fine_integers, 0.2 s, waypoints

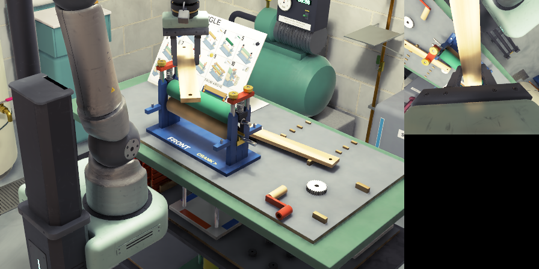R 320 64 316, 3 0 -100, -76 64 -2, 44. Base. Camera -645 -963 904, 62 61 -50, 71 -70 2
32008,6433,31604,-13152,28280,-208,4378,0,0,0

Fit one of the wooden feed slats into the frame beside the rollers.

30348,11477,29304,-15561,27017,-177,3379,0,-9,0
